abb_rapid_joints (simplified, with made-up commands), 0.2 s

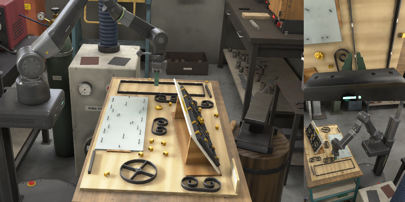R joints -22 50 73 0 58 22, 616 152 80, -1 0 -100, 0 100 0, 13. Torso joints 501. Base. Camera 641 -1632 858, -2 90 -44, 100 4 3
MoveAbsJ [-21.8,49.6,72.6,-0.1,58.2,21.8], v10, fine, tool0;
g_MoveTo 12.7;
Set_torso [501.1];
Set_base [0.0,0.0,0.0];

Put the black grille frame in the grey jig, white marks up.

MoveAbsJ [-21.7,51.4,73.6,-0.1,55.1,21.8], v150, fine, tool0;
Set_base [-0.1,0.0,0.0];
